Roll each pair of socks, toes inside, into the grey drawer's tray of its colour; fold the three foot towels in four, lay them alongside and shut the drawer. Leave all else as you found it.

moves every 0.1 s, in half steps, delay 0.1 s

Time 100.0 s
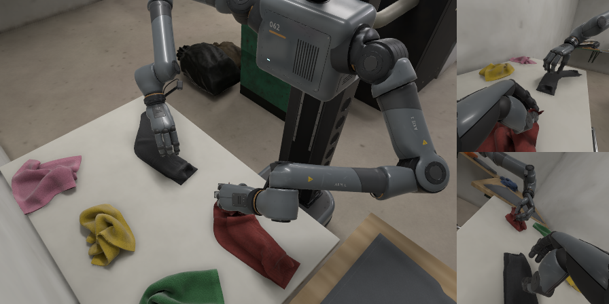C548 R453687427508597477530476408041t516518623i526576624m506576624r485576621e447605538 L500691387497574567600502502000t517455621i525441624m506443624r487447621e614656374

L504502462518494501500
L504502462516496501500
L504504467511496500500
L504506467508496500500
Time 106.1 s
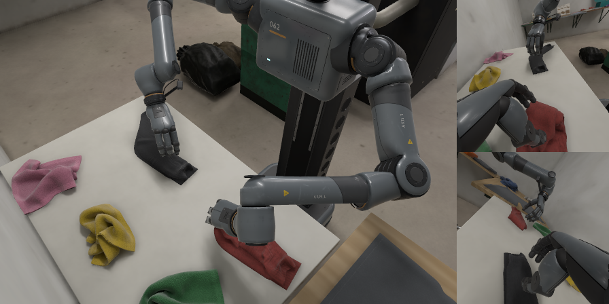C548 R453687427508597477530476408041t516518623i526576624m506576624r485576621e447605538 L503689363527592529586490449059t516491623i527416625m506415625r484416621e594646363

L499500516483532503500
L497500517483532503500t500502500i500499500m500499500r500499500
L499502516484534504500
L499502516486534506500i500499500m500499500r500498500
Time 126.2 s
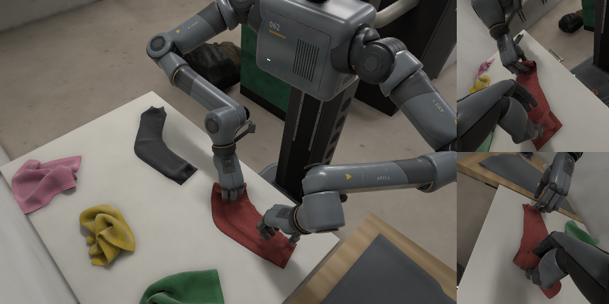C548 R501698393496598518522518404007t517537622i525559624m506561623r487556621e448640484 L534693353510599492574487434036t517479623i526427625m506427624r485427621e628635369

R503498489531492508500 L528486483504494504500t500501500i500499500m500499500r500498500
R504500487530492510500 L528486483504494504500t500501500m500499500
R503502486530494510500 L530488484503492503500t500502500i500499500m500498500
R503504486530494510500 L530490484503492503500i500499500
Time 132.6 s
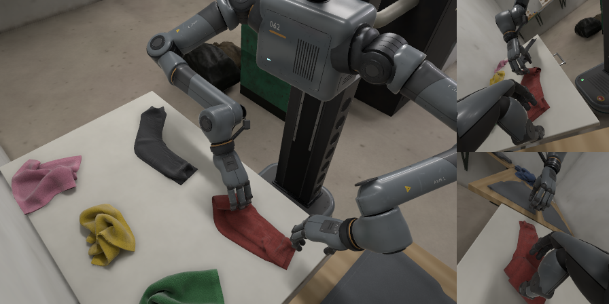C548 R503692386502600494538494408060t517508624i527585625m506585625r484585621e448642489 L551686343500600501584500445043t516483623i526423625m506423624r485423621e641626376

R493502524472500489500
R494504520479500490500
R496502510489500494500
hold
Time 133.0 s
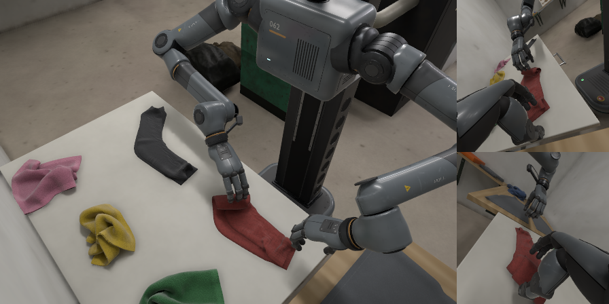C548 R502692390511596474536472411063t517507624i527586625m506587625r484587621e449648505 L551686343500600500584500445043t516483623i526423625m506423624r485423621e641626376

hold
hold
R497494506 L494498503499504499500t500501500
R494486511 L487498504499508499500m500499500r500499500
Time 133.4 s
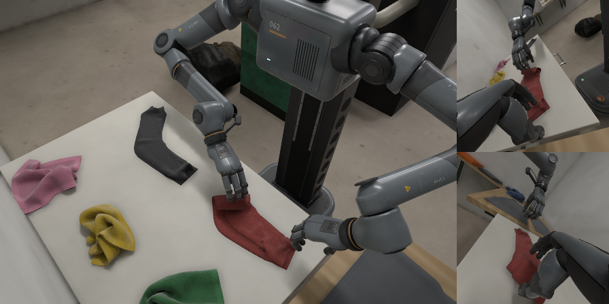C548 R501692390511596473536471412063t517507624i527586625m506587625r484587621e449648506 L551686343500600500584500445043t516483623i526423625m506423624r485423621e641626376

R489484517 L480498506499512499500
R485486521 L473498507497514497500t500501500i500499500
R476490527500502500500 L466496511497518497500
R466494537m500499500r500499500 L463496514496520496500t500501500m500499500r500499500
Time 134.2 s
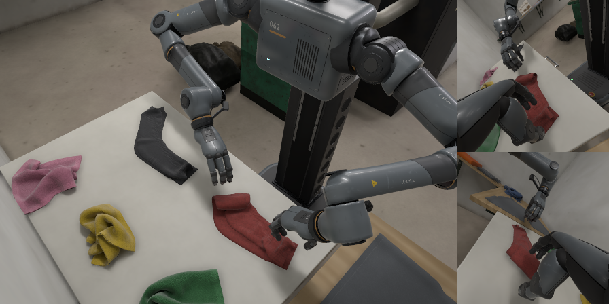C548 R490688404510596473534471410063t517507624i527586625m506586625r484586621e446637522 L539685348505600496568494427046t516484623i526422625m506422624r485422621e630631369

R421498571503510500500t500502500 L455500531493522496500
R420498572504510501500t500507500i500497500m500497500r500498500 L453502541491522494500
R421500571504510501500t500500499i500501500m500499500 L451506553490522493500
R427498565503508500500t500505500i500498500m500498500 L446508562487524493500m500501500
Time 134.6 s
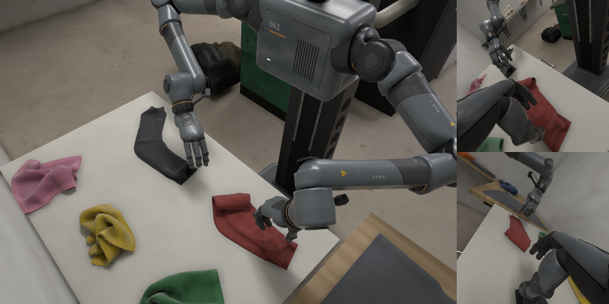C548 R473687419508596474527473408058t517510624i527585625m506585625r484585621e447620537 L529685354508599489555486417046t516484623i526422625m506422624r485422621e619635365

R435500557503508500500t500497500m500499500 L442510572484526493500
R445500547501508501500 L441512577482526493500
R461500534501506501500 L442514581482524493500
R473500521 L445514581483524494500t501499500i500501500r500501500
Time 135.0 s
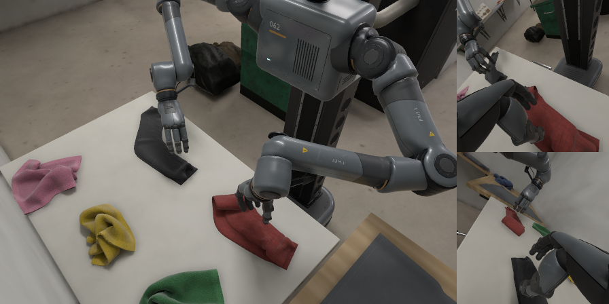C548 R459687432506597475522474406056t517511624i527584625m506583625r484584621e451604544 L517687369511596476537474411045t516484623i526422625m506422624r485422621e605641362

R487500510503500500500m500501500 L451512575484522496500
R497500503503500500500 L456512569486520497500
L465510558487516499500
L472508545490512499500
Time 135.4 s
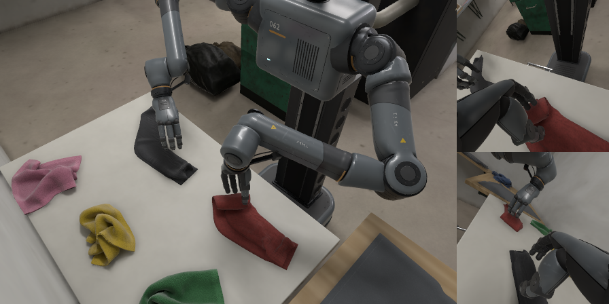C548 R455687435505597476521475405057t517510624i527583625m506584625r484584621e452600544 L506690385510592462521461410044t517484623i526423625m506422624r485423621e589645362

L486504526494508500500
hold
L500500500
hold
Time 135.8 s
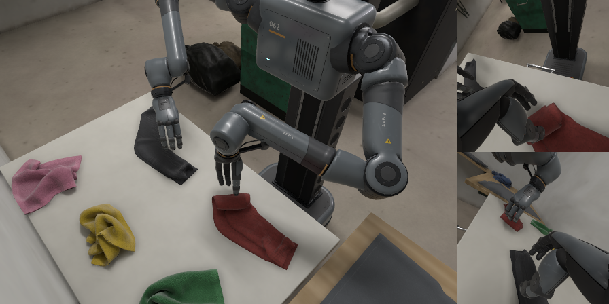C548 R455687435505597476521475405057t517510624i527583625m506584625r484584621e452600544 L502691391508590457515456411044t517484623i526423625m506422624r485423621e582646363

L500502500i500501500
L500510500499500499500m500501500
L501522499496500499500m500500501r500501500
R500500500 L500532500493500499500t500495500i500503500m500501500
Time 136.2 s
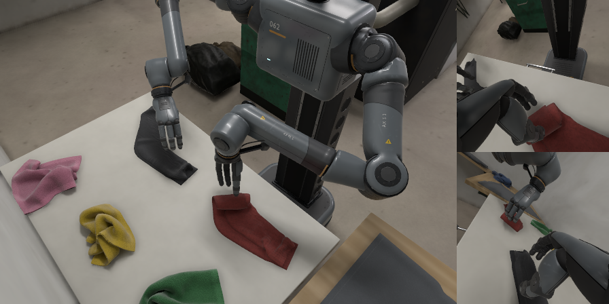C548 R455687435505597476521475405057t517510624i527583625m506584625r484584621e452600544 L502692391508590457515456411044t517483623i526424625m506423624r485423621e582646363

L500536500490500499500t500499500i500501500m500502500r500502500
L500534500490500499500t500496500i500503500
L500528500493500499500t500501500i500499500m500501500
L500514500
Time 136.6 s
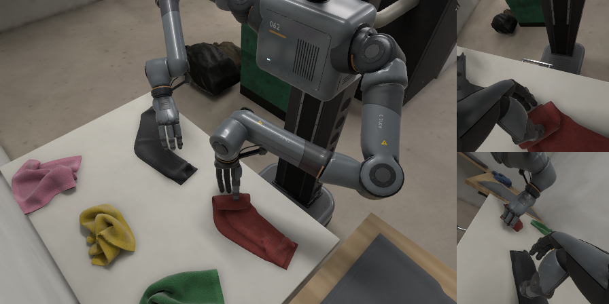C548 R455687435505597476521475405057t517510624i527583625m506584625r484584621e452600544 L502699390509587451514450414040t517481623i526426625m506424625r485424621e581648364

L500504500
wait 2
L500500500i500502500m500501500
L500502500t500497500r500505500
L500502500499500501500t500491499i500505499m500503499r501506500
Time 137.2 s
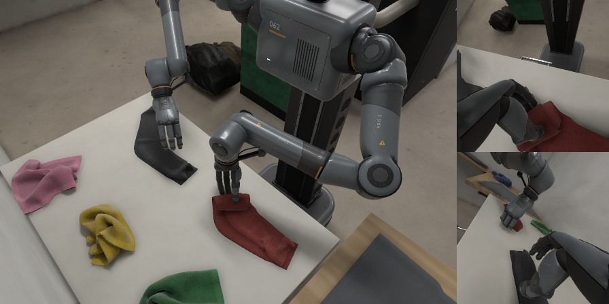C548 R455687435505597476521475405057t517510624i527583625m506584625r484584621e452600544 L502701390509586450514449415040t517482623i526425625m506425625r485425621e581649365

L500502500t500496500i500505500m500505500r500504500
L500504500t500497500i500505500m500505500r500503500
Lt500498500i500504500m500504500r500504500
L501502501499500499500i500504500m500505500
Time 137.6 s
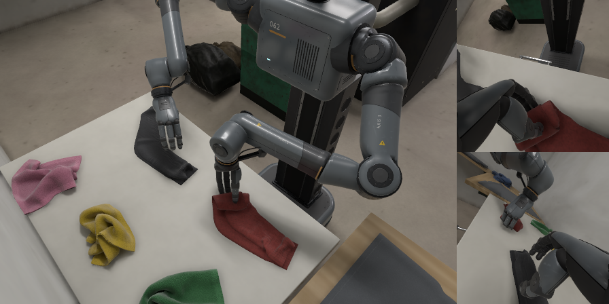C548 R455687435505597476521475405057t517510624i527583625m506584625r484584621e452600544 L502702390509586449514449415030t517477623i526431625m506430625r485430621e581649365

L501502501t500497500i500505500m500505500r500504500
L500502500t500497500m500505500r500503500
L500504500i500505500m500505500r500504500
Lt500497500r500504500
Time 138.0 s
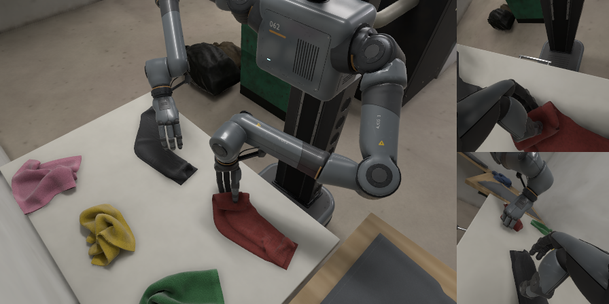C548 R455687435505597476521475405057t517510624i527583625m506584625r484584621e452600544 L502702390509585449514448416022t517474623i525436625m506435624r486435621e581649365

L500502500t500496500i500504500m500505500r500504500
L500502500i500503500r500504500
L500504500497500500500t500496500i500504500m500504500r500504500
Lt500496500
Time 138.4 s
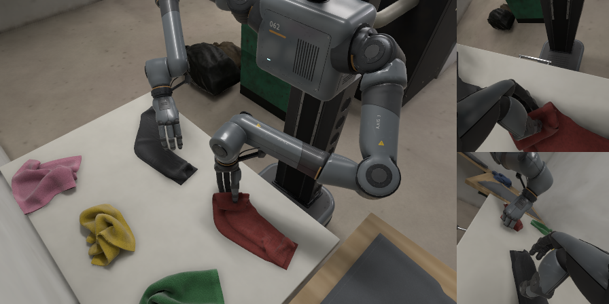C548 R455687435505597476521475405057t517510624i527583625m506584625r484584621e452600544 L502703390509585449514448416015t517471623i525440625m506440625r486440621e581649365

L500500500500500500500t500495500
Lt500495500
hold
Lt501493498i500505499m500503499r501506500
Lt501487496i499509497m500505498r501507500
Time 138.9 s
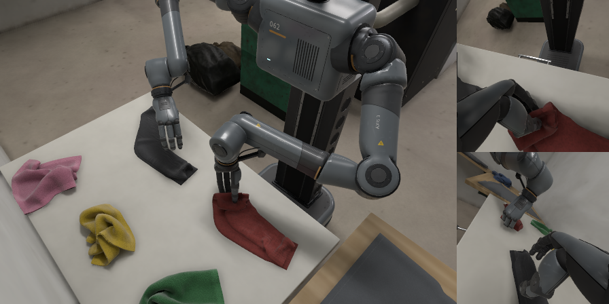C548 R455687435505597476521475405057t517510624i527583625m506584625r484584621e452600544 L502703390509585448514447416011t517469624i525442625m506441625r486442621e581649365

Lt502483495i499511497m500506498
Li499509497
Lr500502500
Lt501485495i499509496m500505498r500502500
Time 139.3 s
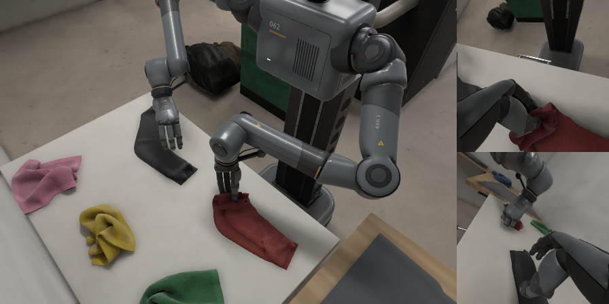C548 R455687435505597476521475405057t517510624i527583625m506584625r484584621e452600544 L502703390509585448514447416005t517466623i524445625m506444624r487449621e581649365

Lm500506498
Lr500502500
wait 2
L500496497504500501500i499510497
L501490496510498501500
L501486493516498501500
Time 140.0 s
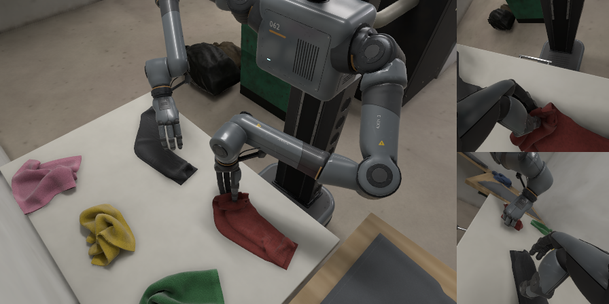C548 R455687435505597476521475405057t517510624i527583625m506584625r484584621e452600544 L502702390509586450515449415004t517465623i524445625m506445625r487450621e581649365

L503482492520498503500t502484495
L501480490523496506500r500501500
L503480489525496506500
L504482487525496506500
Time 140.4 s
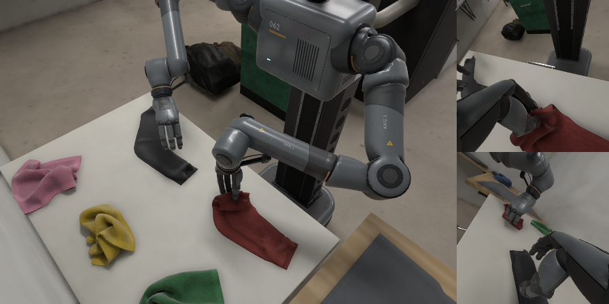C548 R455687435505597476521475405057t517510624i527583625m506584625r484584621e452600544 L502699389507593464518463409004t517465623i524445625m506445625r487450621e585649364

L503484486525494506500i499511496m500506498
L504486482525492506500r500501499
L507486479527488507500
L510488473530484507500t501484495r500502499
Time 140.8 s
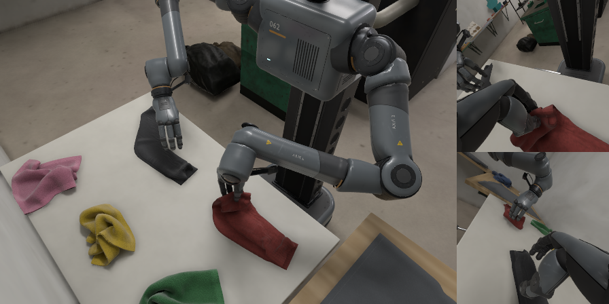C548 R455687435505597476521475405057t517510624i527583625m506584625r484584621e452600544 L503695386504598483524483404004t517465623i524445625m506445625r487451621e590648364

L511488469531484508500
L513490467531482511500
L515492467531480511500t502483495r500501500
L515496467528480511500
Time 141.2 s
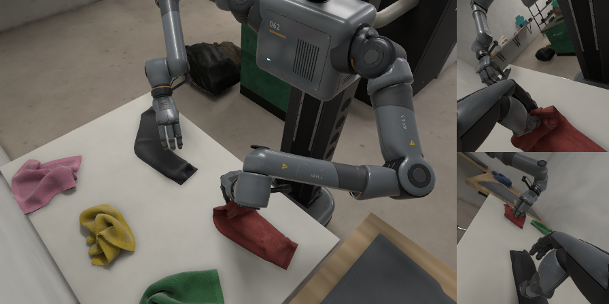C548 R455687435505597476521475405057t517510624i527583625m506584625r484584621e452600544 L505693380497600506537507407004t517465623i524444625m506445625r487451621e598649365

L517498469524482510500i499512496
L518502473523482511500t502483494m500507497
L520508474521482513500
L521512473523482514500
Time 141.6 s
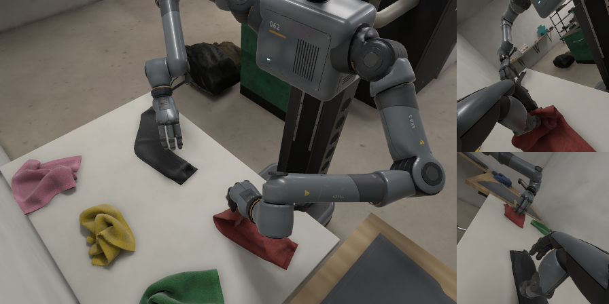C548 R455687435505597476521475405057t517510624i527583625m506584625r484584621e452600544 L509693375487596524548527417004t517465624i524444626m506445625r487451621e606651368

L523514472523482514500i499513495
L524516473520482514500
L523518474517482514500
L521518479516484513500
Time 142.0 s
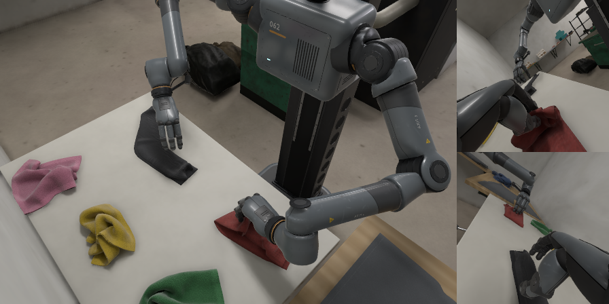C548 R455687435505597476521475405057t517510624i527583625m506584625r484584621e452600544 L513696369472589536555545429004t516465624i524444626m506445626r487451621e613655373

L520516483513486510500
L516514484510490507500
L511512489507492507500
L506508494504496504500
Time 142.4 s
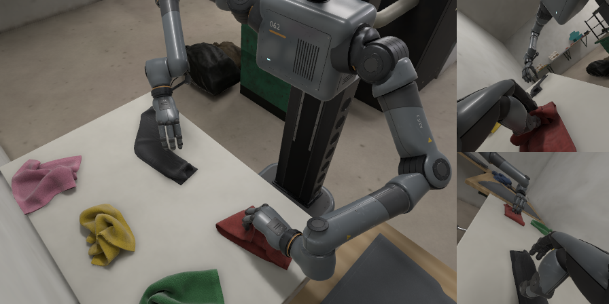C548 R455687435505597476521475405057t517510624i527583625m506584625r484584621e452600544 L516699366462583541557555439004t516465624i524444626m506445626r487451621e617658377

hold
hold
hold
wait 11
L500500500499498499500i499512495
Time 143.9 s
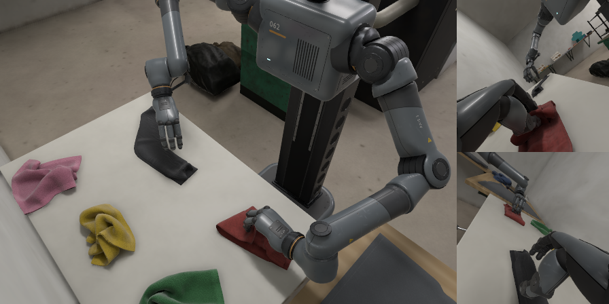C548 R455687435505597476521475405057t517510624i527583625m506584625r484584621e452600544 L517699365461582541557557441004t516465624i524444626m506445626r487451621e618658378

Lt502487496i499508496m500505497r500499500
L500498500499500499500t501497499i500500499m500498499r499492500
L499498501497500497500t501499500i500498499
L499498501497500497500t500505500i501493499m500492499r499490499
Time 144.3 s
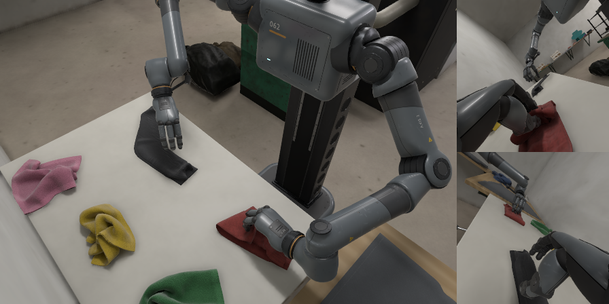C548 R455687435505597476521475405057t517510624i527583625m506584625r484584621e452600544 L517699365462583540558555440006t517465624i524443625m506443625r487447621e618658378

L499500501497500497500t500501500i500497499m500497499r500495500
Lt500507499i501492499m500492499r499492500
L500498500499500499500m500495500r499493500
L500498500499500499500t500505500i500496500
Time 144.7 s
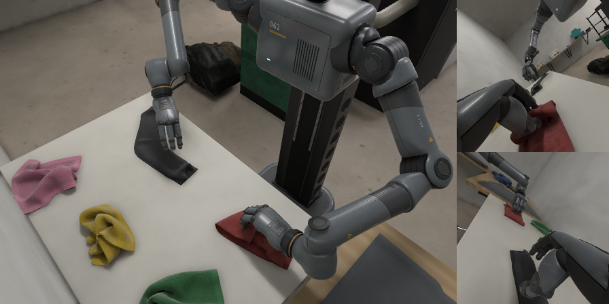C548 R455687435505597476521475405057t517510624i527583625m506584625r484584621e452600544 L517699365463585538559553440017t517469623i525436624m506436624r486438621e618658377

hold
hold
hold
L503490500497500497500t500501500i500498500m500498500r500498500
L504480499494500494500t500503500i500497500m500497500r500497500
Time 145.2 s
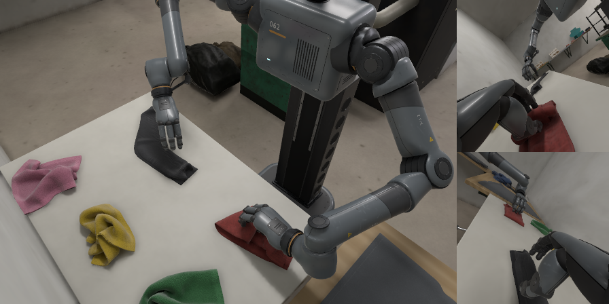C548 R455687435505597476521475405057t517510624i527583625m506584625r484584621e452600544 L517699365464585538560552439023t516473624i525434624m506433624r486434621e619657377

L503472497493500493500t500504500i500496500m500496500r500496500
L501472499491500492500t500503500m500498500e508474483
L499480501489500489500t500503500i500497500m500497500r500496500
L496488504486500486500
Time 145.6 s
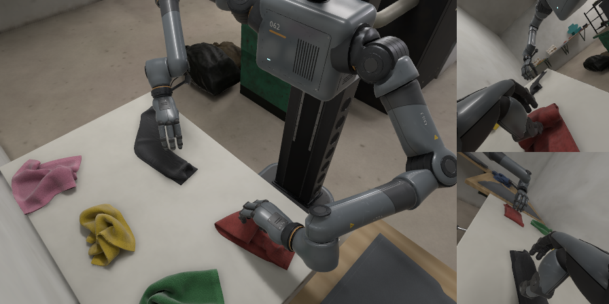C548 R455687435505597476521475405057t517510624i527583625m506584625r484584621e452600544 L517694365468589533562546437030t516476624i526430624m506430624r485430621e621653375

L493490507483500483500t500503500i500497500m500497500r500497500
L490490510480500483500
L487492513477500480500t500504500i500497500m500497500r500497500
L484494516476500476500r500498500
